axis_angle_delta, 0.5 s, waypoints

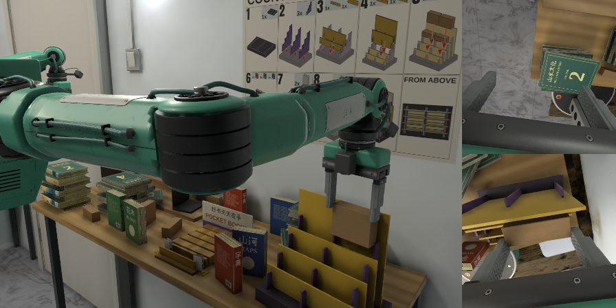R 498 -647 1012, 1 1 -100, -8 -100 -1, 82. L 442 490 1096, 1 0 -100, 0 -100 0, 110. Base. Camera -147 -945 1283, 70 67 -24, 69 -73 -1

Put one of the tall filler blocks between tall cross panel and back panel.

right position: 0.3 -0.1 -2.1; gripper: 7.6
left position: 0.0 0.0 0.0
base: 0.0 0.0 0.0
